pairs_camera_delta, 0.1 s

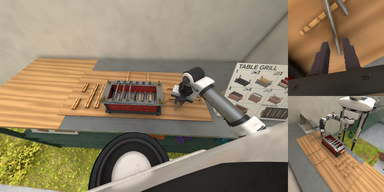R 208 39 577, 5 52 85, 90 34 -26, 24. Base. Head -16 53. Camera 534, 0 -60 -80

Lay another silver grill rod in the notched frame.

position x=+3 y=+8 z=+22 rotation rx=+0.2 ry=+0.1 rz=+0.0 | base forward=+0 left=+0 turn_left=+0.0 | head pan=+0.1 tilt=-0.1
